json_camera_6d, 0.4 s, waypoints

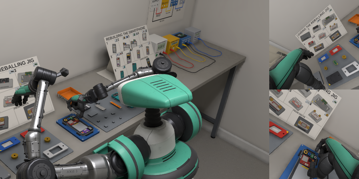R -303 123 1702, -31 84 45, -73 -51 45, 22, tips 16 21 106, 16 72 108, 7 43 74, -10 40 66, -21 39 60. L -397 73 1319, -12 86 50, 75 41 -51, 96, tips 15 12 123, 21 -106 124, 4 -106 125, -13 -107 122, -28 -104 102. Base. Camera 1055, 12 -86 -50
{"right": {"position": [-0.303, 0.123, 1.702], "rotation": [-0.605, 0.195, -0.772, -0.735, -0.510, 0.447], "gripper": 0.022, "thumb": [0.016, 0.021, 0.106], "index": [0.016, 0.072, 0.108], "middle": [0.007, 0.043, 0.074], "ring": [-0.010, 0.040, 0.066], "little": [-0.021, 0.039, 0.060]}, "left": {"position": [-0.397, 0.073, 1.319], "rotation": [0.646, -0.316, 0.695, 0.754, 0.409, -0.514], "gripper": 0.096, "thumb": [0.015, 0.012, 0.123], "index": [0.021, -0.106, 0.124], "middle": [0.004, -0.106, 0.125], "ring": [-0.013, -0.107, 0.122], "little": [-0.028, -0.104, 0.102]}, "base": [0.000, 0.000, 0.000]}

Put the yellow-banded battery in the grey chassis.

{"right": {"position": [-0.303, 0.122, 1.702], "rotation": [-0.605, 0.195, -0.772, -0.735, -0.510, 0.447], "gripper": 0.033, "thumb": [0.017, 0.011, 0.119], "index": [0.018, 0.086, 0.122], "middle": [0.006, 0.048, 0.097], "ring": [-0.010, 0.040, 0.065], "little": [-0.021, 0.040, 0.059]}, "left": {"position": [-0.397, 0.073, 1.319], "rotation": [0.645, -0.316, 0.695, 0.754, 0.409, -0.514], "gripper": 0.096, "thumb": [0.015, 0.012, 0.123], "index": [0.021, -0.106, 0.124], "middle": [0.004, -0.106, 0.125], "ring": [-0.013, -0.107, 0.122], "little": [-0.028, -0.104, 0.102]}, "base": [0.000, 0.000, 0.000]}
